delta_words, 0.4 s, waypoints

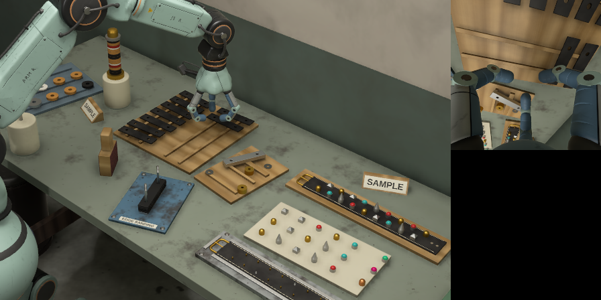R -8 1055 1618, -1 100 -1, 84 2 54, 41, tips 0 -28 133, 25 15 132, -25 14 133. Base. Camera 1133, 1 58 81, 100 -2 0

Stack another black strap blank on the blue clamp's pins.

R right 34 down 29 away 66 tipaway 1 ccw 15 open 1t500500500i500500500m500500500 B500500500
